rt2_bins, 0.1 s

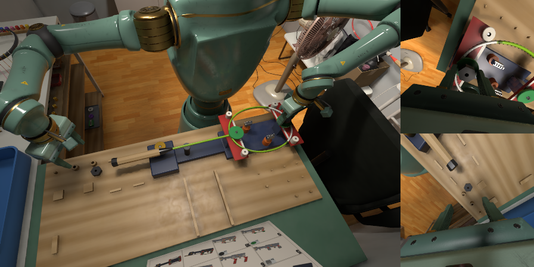R 282 -576 191, 0 1 -100, 84 -54 -1, 68. L 376 147 128, -1 0 -100, 15 -99 0, 46. Base. Camera 631 -325 733, -45 21 -87, 37 93 3

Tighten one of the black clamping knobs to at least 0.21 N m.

0 128 128 128 128 128 128 98 128 128 127 127 127 145 241 128 128 128
